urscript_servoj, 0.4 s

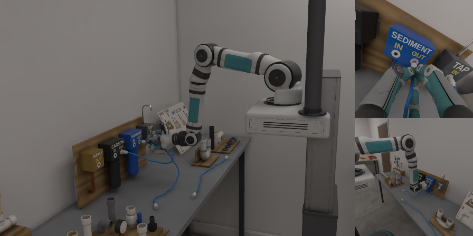R joints 15 70 102 -14 -73 119, 735 -115 201, 99 -2 -16, -9 -89 -46, 3, tips 0 -7 145, 8 -1 144, 5 9 145, -5 10 145, -10 -5 146. Torso joints 937. Base. Camera -102 1436 711, 39 -90 -22, -92 -39 -4
servoj([0.2543, 1.2245, 1.7784, -0.2446, -1.2785, 2.0848])
rq_move(251)
set_thumb([0.000, -0.007, 0.145])
set_index([0.008, -0.001, 0.144])
set_middle([0.005, 0.009, 0.145])
set_ring([-0.005, 0.010, 0.145])
set_little([-0.010, -0.005, 0.146])
set_torso([0.937])
set_base([0.000, 0.000, 0.0000])

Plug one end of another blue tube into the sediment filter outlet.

servoj([0.2541, 1.2312, 1.7633, -0.2451, -1.2702, 2.0867])
rq_move(169)
set_thumb([0.000, 0.030, 0.106])
set_index([-0.037, 0.012, 0.082])
set_middle([-0.022, -0.030, 0.084])
set_ring([0.022, -0.030, 0.084])
set_little([0.036, 0.012, 0.082])
set_base([0.000, 0.000, 0.0001])
